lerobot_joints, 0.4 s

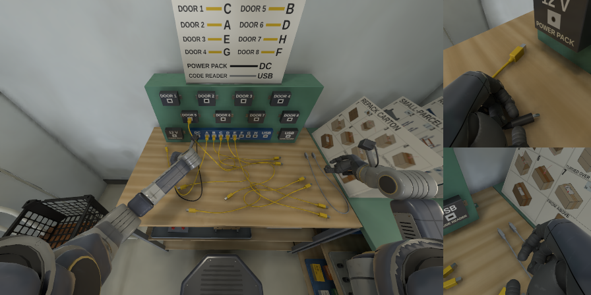R joints 105 52 -81 114 50 -64 65, 449 -409 173, 43 44 -79, 63 -77 -9, 14, tips 17 26 107, 17 68 108, 7 43 74, -10 40 66, -21 39 60. L joints 27 38 -68 72 -9 -82 123, 605 208 -1, 43 -11 -89, -25 -97 0, 4, tips 17 -33 106, 18 -61 108, 6 -44 74, -10 -40 66, -22 -39 60. Torso joints 607. Base. Head 0 48. Camera 112 -1 646, 67 0 -74, 1 -100 0
{"right_j1.pos": 104.9, "right_j2.pos": 52.3, "right_j3.pos": -81.3, "right_j4.pos": 113.8, "right_j5.pos": 49.7, "right_j6.pos": -64.4, "right_j7.pos": 65.2, "right_grip.pos": 15, "right_thumb_x.pos": 17.3, "right_thumb_y.pos": 26.2, "right_thumb_z.pos": 106.9, "right_index_x.pos": 17.2, "right_index_y.pos": 67.8, "right_index_z.pos": 108.1, "right_middle_x.pos": 6.6, "right_middle_y.pos": 43.5, "right_middle_z.pos": 73.9, "right_ring_x.pos": -9.7, "right_ring_y.pos": 40.1, "right_ring_z.pos": 65.9, "right_little_x.pos": -21.2, "right_little_y.pos": 39.0, "right_little_z.pos": 60.1, "left_j1.pos": 26.7, "left_j2.pos": 38.2, "left_j3.pos": -67.6, "left_j4.pos": 72.3, "left_j5.pos": -9.3, "left_j6.pos": -82.1, "left_j7.pos": 123.0, "left_grip.pos": 4, "left_thumb_x.pos": 17.3, "left_thumb_y.pos": -33.3, "left_thumb_z.pos": 106.3, "left_index_x.pos": 18.2, "left_index_y.pos": -60.8, "left_index_z.pos": 108.1, "left_middle_x.pos": 6.4, "left_middle_y.pos": -43.7, "left_middle_z.pos": 74.5, "left_ring_x.pos": -9.9, "left_ring_y.pos": -40.3, "left_ring_z.pos": 65.8, "left_little_x.pos": -21.7, "left_little_y.pos": -39.0, "left_little_z.pos": 59.6, "t1.pos": 606.6, "forward.pos": 0.0, "left.pos": 0.0, "turn_left.pos": 0.0, "pan.pos": 0.4, "tilt.pos": 47.8}

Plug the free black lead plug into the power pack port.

{"right_j1.pos": 104.9, "right_j2.pos": 52.3, "right_j3.pos": -81.3, "right_j4.pos": 113.8, "right_j5.pos": 49.6, "right_j6.pos": -64.4, "right_j7.pos": 65.3, "right_grip.pos": 15, "right_thumb_x.pos": 17.3, "right_thumb_y.pos": 26.3, "right_thumb_z.pos": 106.9, "right_index_x.pos": 17.2, "right_index_y.pos": 67.9, "right_index_z.pos": 108.2, "right_middle_x.pos": 6.6, "right_middle_y.pos": 43.2, "right_middle_z.pos": 73.5, "right_ring_x.pos": -9.8, "right_ring_y.pos": 39.5, "right_ring_z.pos": 66.2, "right_little_x.pos": -21.1, "right_little_y.pos": 39.1, "right_little_z.pos": 60.4, "left_j1.pos": 26.7, "left_j2.pos": 38.2, "left_j3.pos": -67.6, "left_j4.pos": 72.3, "left_j5.pos": -9.3, "left_j6.pos": -82.2, "left_j7.pos": 123.0, "left_grip.pos": 0, "left_thumb_x.pos": 17.3, "left_thumb_y.pos": -36.2, "left_thumb_z.pos": 106.3, "left_index_x.pos": 18.5, "left_index_y.pos": -58.0, "left_index_z.pos": 107.3, "left_middle_x.pos": 6.4, "left_middle_y.pos": -43.7, "left_middle_z.pos": 74.6, "left_ring_x.pos": -9.9, "left_ring_y.pos": -40.3, "left_ring_z.pos": 65.8, "left_little_x.pos": -21.6, "left_little_y.pos": -38.9, "left_little_z.pos": 59.6, "t1.pos": 606.6, "forward.pos": 0.2, "left.pos": 0.1, "turn_left.pos": 0.0, "pan.pos": 0.4, "tilt.pos": 47.8}
